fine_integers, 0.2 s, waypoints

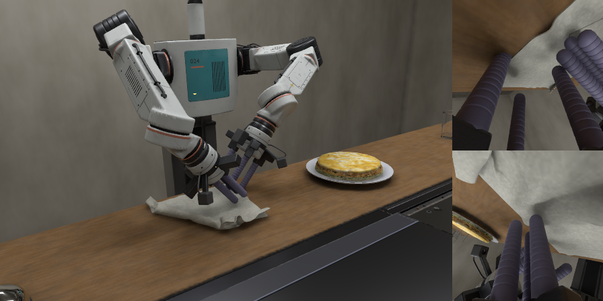R 727 -253 25, -5 64 -76, 7 -76 -64, 14. L 663 -239 25, -4 -62 -78, 84 -45 31, 63. Camera 1353 -635 360, -83 47 -29, 51 86 -5
72682,-25283,2546,-24396,-1047,320,1360,66269,-23895,2497,22333,11971,-4672,6250

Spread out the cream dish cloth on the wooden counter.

72773,-25475,1941,-24395,-1040,339,1360,66203,-23889,2169,22364,11989,-4678,6281
